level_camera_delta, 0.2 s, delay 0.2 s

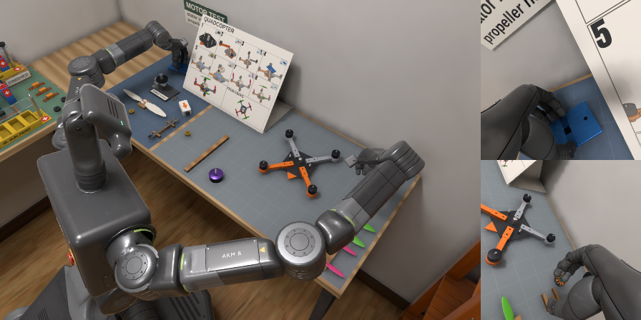R 342 793 615, 0 100 0, 5 0 100, 32, tips 15 23 124, 24 70 125, 7 70 125, -10 40 66, -21 39 60. L -259 896 1315, 0 100 0, -37 0 -93, 41, tips 15 -18 124, 21 -74 125, 4 -76 125, -12 -71 121, -28 -72 109. Base. Camera 935, 0 76 65, 100 0 0

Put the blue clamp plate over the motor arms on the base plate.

R500500500500500500499t500500500m500500500r500500499l500500500 L500481500500500500485t501491499i500505500m500504499r500502500l500500500 B500500500
